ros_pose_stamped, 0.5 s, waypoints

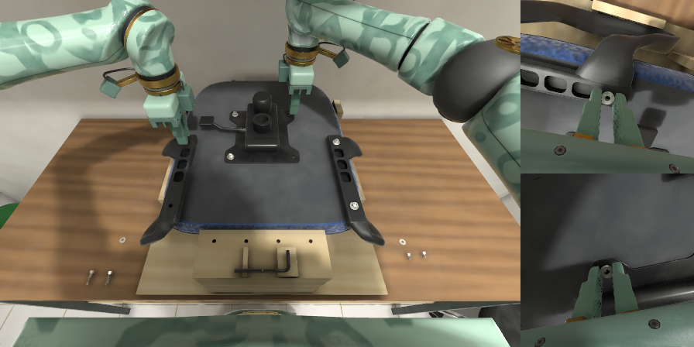R 598 -85 1034, 0 0 -100, -100 1 0, 14. L 483 174 1043, 0 0 -100, 100 2 0, 15. Base. Head 0 54. Camera 131 1 1387, 58 0 -81, 0 -100 0
right_pose: {position: {x: 0.5978, y: -0.0846, z: 1.0342}, orientation: {x: -0.705, y: 0.709, z: -0.002, w: 0.001}}
right_gripper: {position: 0.0138}
left_pose: {position: {x: 0.4832, y: 0.1744, z: 1.0433}, orientation: {x: -0.701, y: -0.714, z: 0.000, w: 0.000}}
left_gripper: {position: 0.0147}
base: {forward: 0.0000, left: 0.0000, turn_left: 0.000}
head: {pan: 0.001, tilt: 0.948}

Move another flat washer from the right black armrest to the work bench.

right_pose: {position: {x: 0.5380, y: -0.1747, z: 1.0642}, orientation: {x: -0.704, y: 0.710, z: 0.000, w: -0.001}}
right_gripper: {position: 0.0003}
left_pose: {position: {x: 0.4431, y: 0.2443, z: 1.0633}, orientation: {x: -0.630, y: -0.777, z: 0.002, w: 0.001}}
left_gripper: {position: 0.0000}
base: {forward: 0.0000, left: -0.0002, turn_left: 0.000}
